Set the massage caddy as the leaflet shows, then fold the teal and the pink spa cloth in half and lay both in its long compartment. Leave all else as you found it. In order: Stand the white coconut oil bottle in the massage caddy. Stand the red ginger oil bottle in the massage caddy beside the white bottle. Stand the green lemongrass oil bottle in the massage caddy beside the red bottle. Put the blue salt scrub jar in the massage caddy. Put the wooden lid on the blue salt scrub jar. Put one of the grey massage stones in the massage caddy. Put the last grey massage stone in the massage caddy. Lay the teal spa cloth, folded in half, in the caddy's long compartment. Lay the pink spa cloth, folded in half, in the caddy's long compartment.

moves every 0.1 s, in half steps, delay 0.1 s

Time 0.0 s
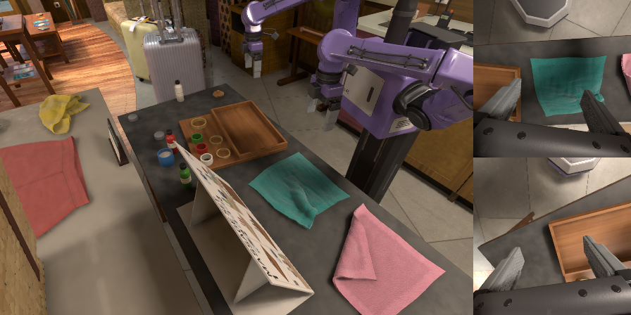C543 R510627518500600500530500405094e590549518 L557622421500600500530500405094e624569371

hold
R500496500 L500496500
R500484500e500484500 L500484500e500484500
R500468500e500468500 L500468500e500468500
R500448500e501452502 L500448500e500450500
R501434502e504444503 L501434502e501442502
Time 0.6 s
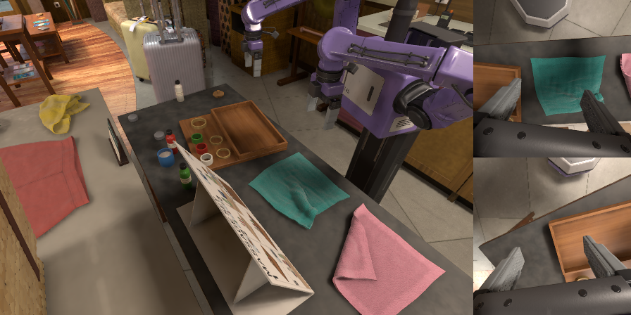C543 R510626518500600500530500405094e590547518 L556621421500600500530500405094e624567371

R501434502e503442501 L501434502e501440502
R500436500e501442502 L500436500e501440502
R500442500e500442500 L500442500e500442500
R500442500e500442500 L500442500e500442500
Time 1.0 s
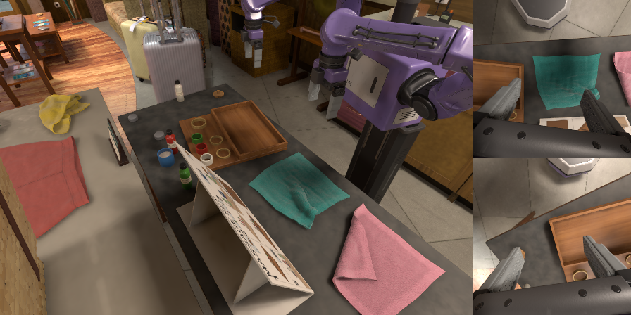C543 R510615518500600500530500405094e591538518 L557610421500600500530500405094e624558372

R500444500e500442500 L500444500e500442500
R500444500e500442500 L500444500e500442500
R500444500e500442500 L500444500e500442500
R500450500e499444498 L500448500e499444498
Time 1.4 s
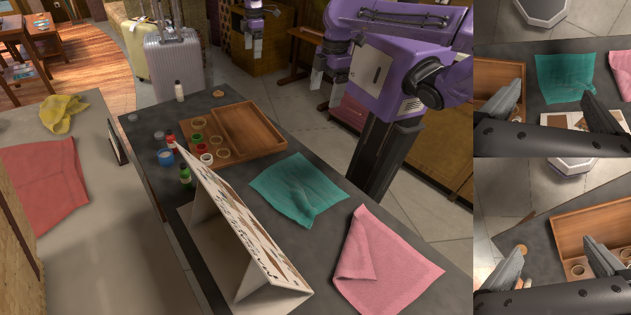C543 R510606518500600500530500405094e591529518 L557601421500600500530500405094e625549372

R500462500e496450497 L500462500e498454496
hold
hold
hold
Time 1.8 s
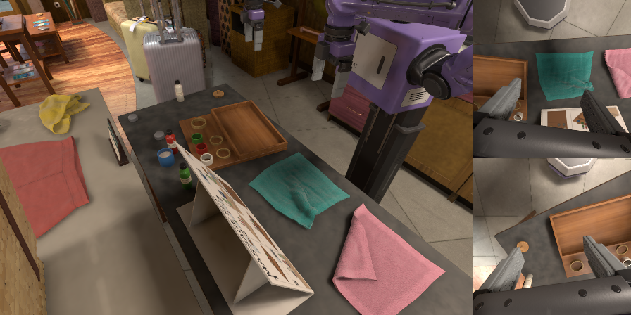C543 R510599518500600500530500405094e590521518 L557594421500600500530500405094e624541371

hold
hold
B502500501
B509500503
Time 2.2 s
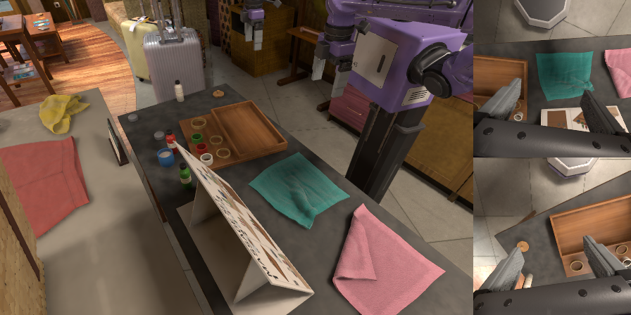C543 R510599518500600500530500405094e590521518 L557594421500600500530500405094e624541371

B520500508
B532500513
B544501518
B553501521
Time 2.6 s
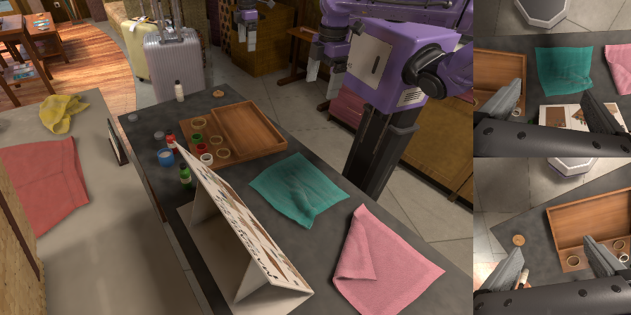C543 R501599513499600500532500405094e583521515 L550594416500600500532500405094e620541369

L496502495 B561501524
B566501525
B569502527
R499500498 B569502528
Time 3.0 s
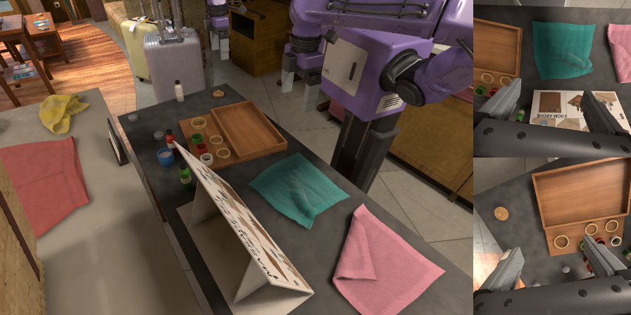C543 R475599494500600500539500408094e558521503 L531594401500600500539500408094e605541360

B567502526
B563502523
B557501521
B549501518
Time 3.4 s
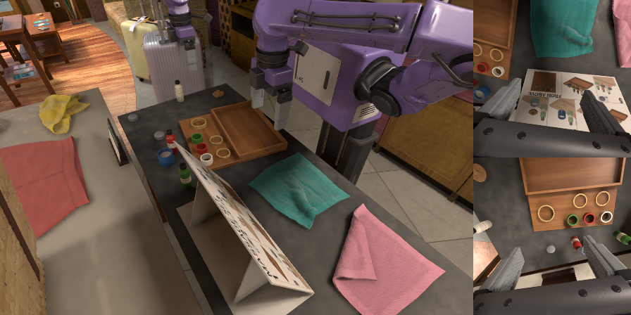C543 R448599472500600500546500411094e531521488 L511594384500600500546500411094e589541348

B539501515
B527501511
B514500505
L507496506
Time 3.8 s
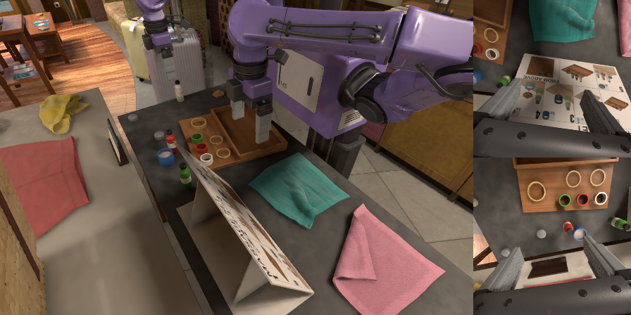C543 R436600460500600500549500413094e515521477 L502594374500600500549500413094e579541340

hold
hold
hold
hold
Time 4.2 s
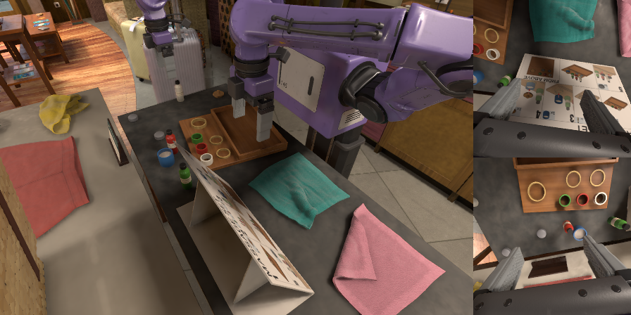C543 R436599461500600500549500413094e514521477 L502594375500600500549500413094e578541340

R495510513 L509502496
R495518536500500500494 L528500498
R490534571 L556498496
R485548598500500500495 L572498493e559538470
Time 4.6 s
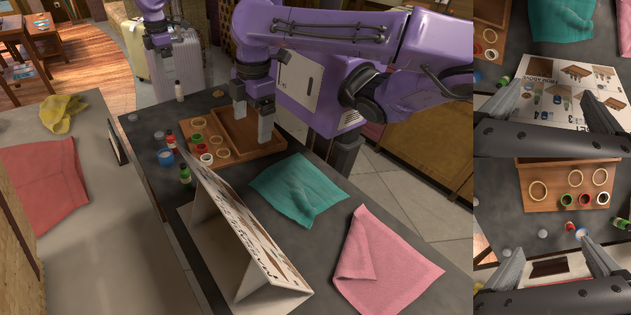C543 R435601463500600500549500413088e514520477 L504594374500600500549500413094e580541340

R480558616 L570500489e555546467
R479564623500500500496 L556500491e542544471
R478564626 L535500494
R479566627500500500496
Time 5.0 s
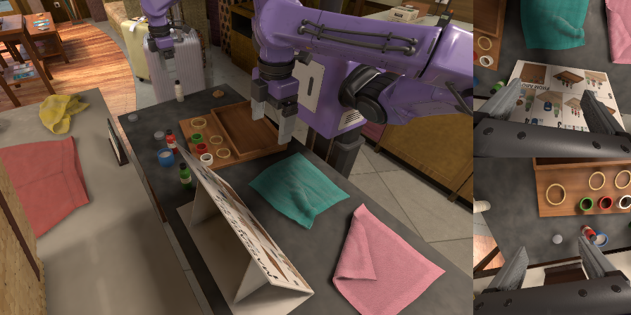C543 R432609480500600500549500413079e509520482 L514594372499600500549500413094e588547335

R478566630
R478566632501500502495
R478566632503500501500e437512550
R479566629503500501496e436518552
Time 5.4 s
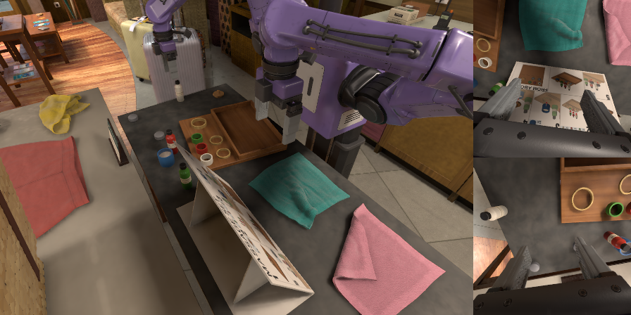C543 R429620500500600499549499413070e500520491 L516594373500600500549500413094e590549334

R479566629e434522558
R477566628501500502495e435528564
R477564628e438532569 L500500500
R478562626e440538570
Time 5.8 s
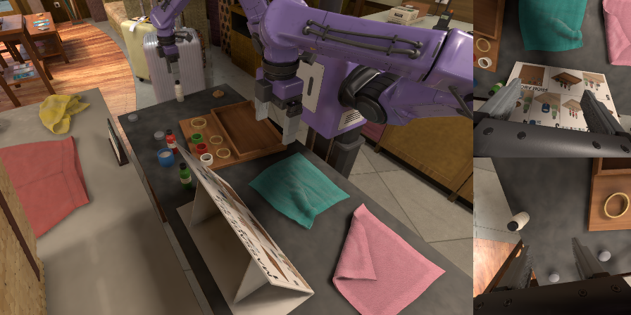C543 R426629518500600499549499413061e490523500 L516594372500600500549500413094e590548334

R482552606e452534563 L500500500
R486542582e465530548
R493524550e479518530
Re489510514
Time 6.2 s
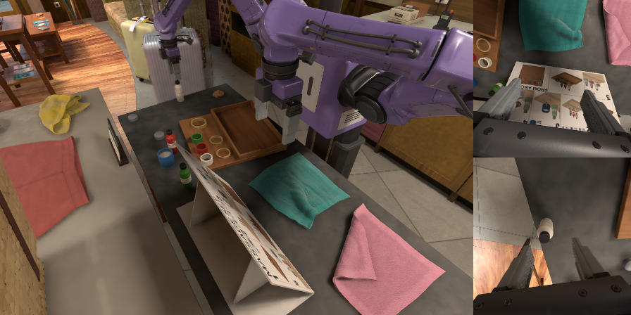C543 R423638536500600499549499413061e482529511 L516594373500600500549500413094e590548334

R497502508
R498500501
hold
hold
R501516502
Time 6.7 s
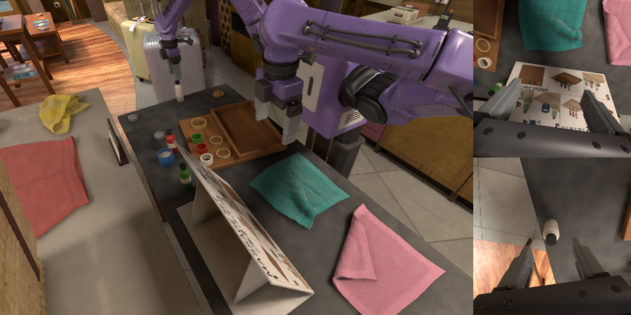C543 R422639538500600500549500413061e481530512 L516594372500600500549500413094e590548334

R501534502
R501562502
R500582500
R500588500
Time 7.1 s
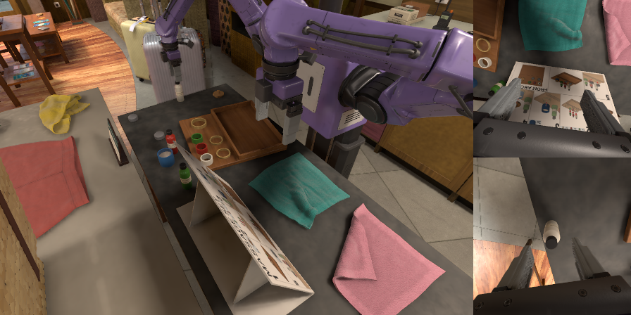C543 R423643538500600500549500413061e479532513 L516594372500600500549500413094e590548334

R500582500502500499486
R500566500
R501548502500500500484
R500528500
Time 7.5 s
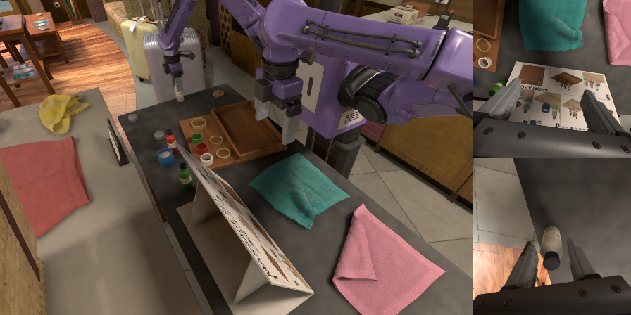C543 R422657539501600500549500413047e472538515 L516594373500600500549500413094e590548334

R500514500500500500491
hold
hold
hold
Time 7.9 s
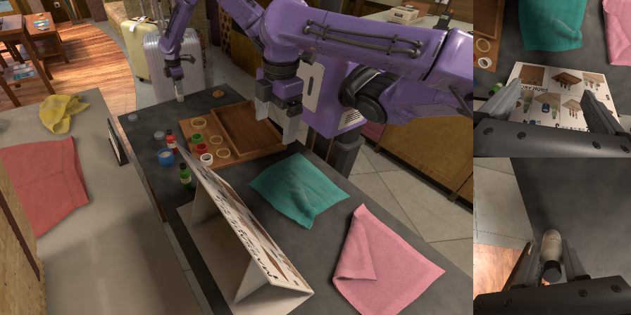C543 R422660539500600500549500413033e470540516 L516594372500600500549500413094e590548334

R500504500500500500497
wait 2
R500486500
R502464495
R508438479
R517422457
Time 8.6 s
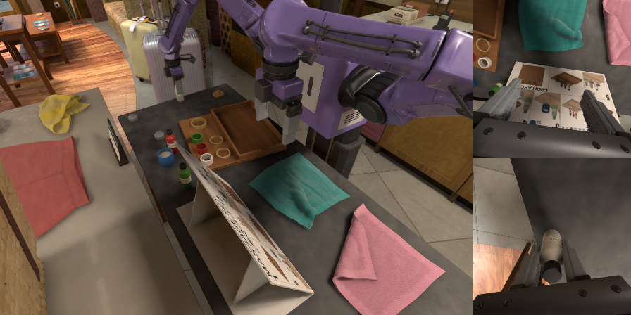C543 R422659538501600500549500413032e471539516 L515594373500600500549500413094e590548334

R532432423
R542452396
R547476376
R550488368
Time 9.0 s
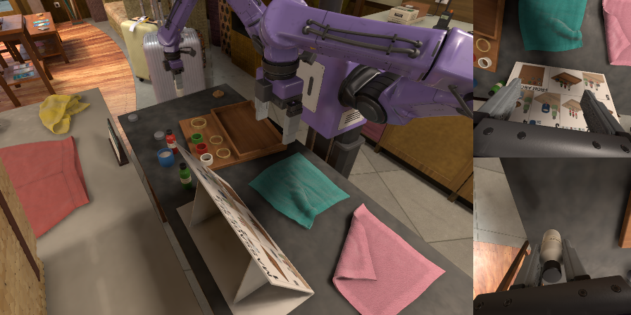C543 R426648529500600500549500413032e479531508 L516594373500600500549500413094e590548334

R553492364
R555492363
R555492363e547482422
R555494363e550486423
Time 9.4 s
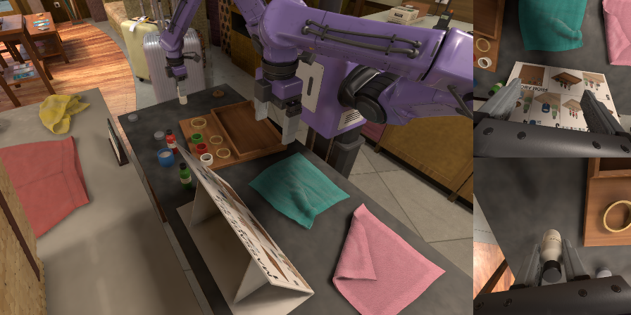C543 R434646508500600501549501413032e486526496 L516594373500600500549500413094e590548334

R552494362e551490425
R552494362e553494430
R552494362e554498432
R555494363e556500436
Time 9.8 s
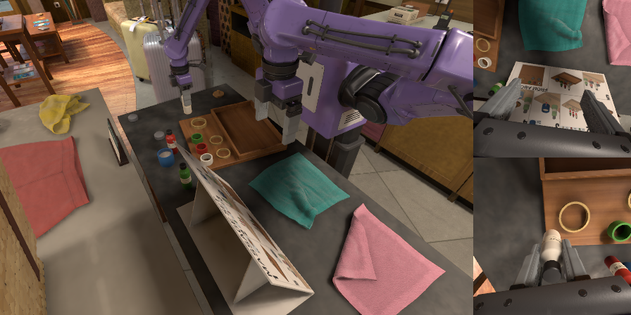C543 R441645486500600501549501413032e494524484 L516594372500600500549500413094e590548334

R555494363e554502441
R554494362e545502459
R553494360e529500477
R553492360e515500490
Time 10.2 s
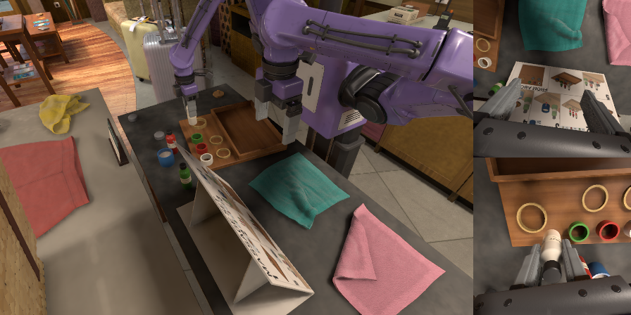C543 R450644465500600501549501413032e502524474 L516594372500600500549500413094e590548334

R551492361e504502494
R551492361e496504491
R551492361e488510488
R550492368e481512487
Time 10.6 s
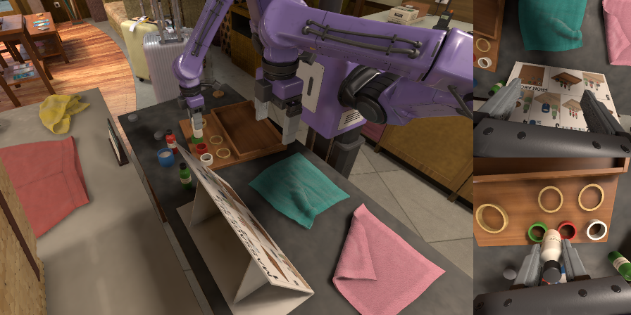C543 R457643444500600501549501413032e504525472 L516594373500600500549500413094e590548334

R540496393e475514490
R528500425e474512492
R515502457e481508498
R507502481e487504502
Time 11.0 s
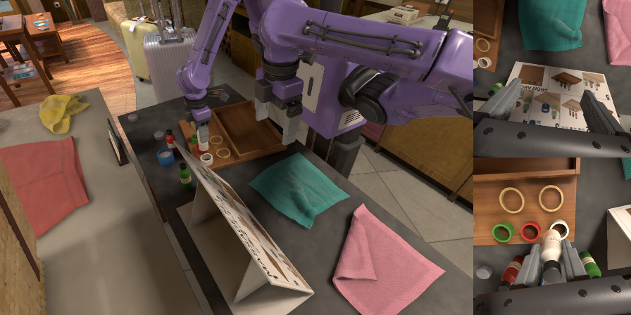C543 R464643426500600501549501413032e501527469 L516594372500600500549500413094e590548334

hold
hold
hold
R501516502e486506498
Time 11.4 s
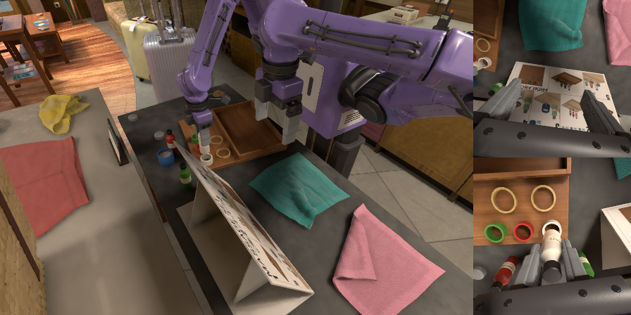C543 R465643423500600500549500413032e500528469 L516594372500600500549500413094e590548334

R501536502e472514493
R503554501e465524483
R500562500
R500554500
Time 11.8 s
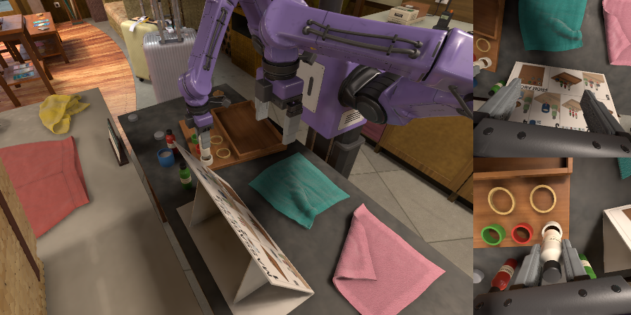C543 R465647423500600500549500413032e497529468 L516594373500600500549500413094e590548334

R500542500
R501524502
R500512500
R501504502
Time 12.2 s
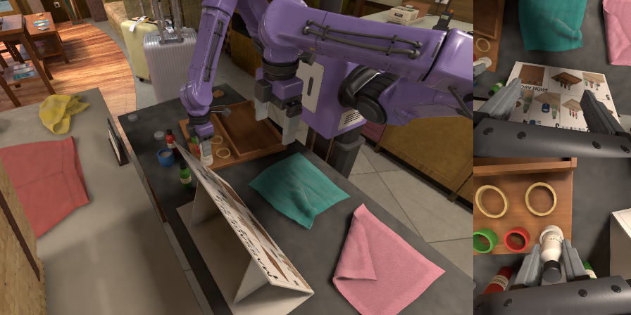C543 R465655423500600501549500413032e493533465 L516594372500600500549500413094e590548334

hold
hold
R500502500500500500517
hold
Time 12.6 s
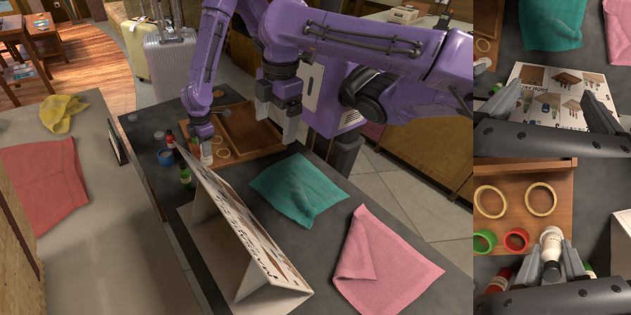C543 R465655423500600500549500413032e493533465 L516594372500600500549500413094e590548334

hold
hold
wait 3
R500482500
R500460500
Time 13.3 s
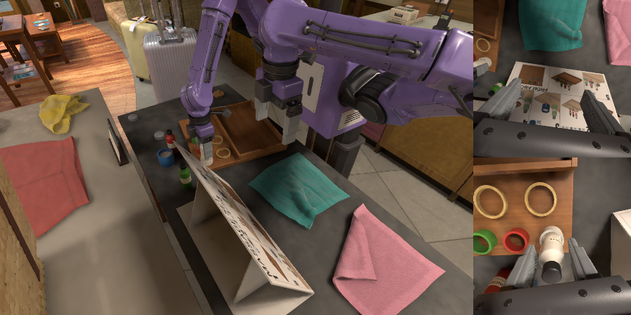C543 R465656423500600500549500413049e493533465 L516594372500600500549500413094e590548334

R500424500
R499396503
R490380507
R481382511
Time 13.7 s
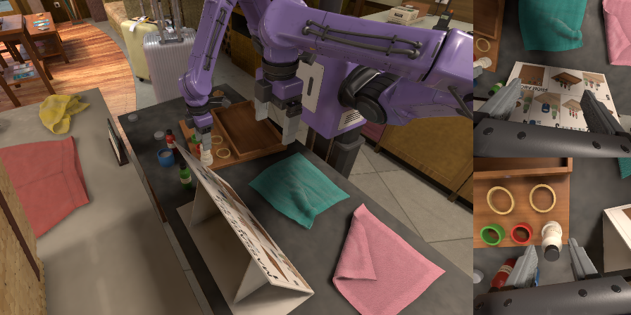C543 R465644423500600500549500413049e497529469 L516594372500600500549500413094e590548334

R472410516500494500500
R461442521500486500504
R447476529502474499500
R428498539502464499503
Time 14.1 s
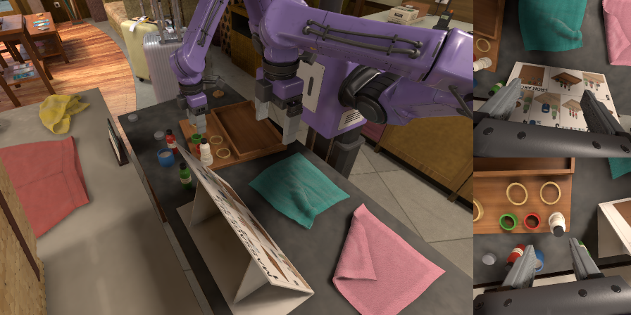C543 R461630426500600500553500415053e500523479 L516594373500600500549500413094e590548334

R410522549500458500500
R399540557500454500500
R391552560500454500500
R392556562501454502503
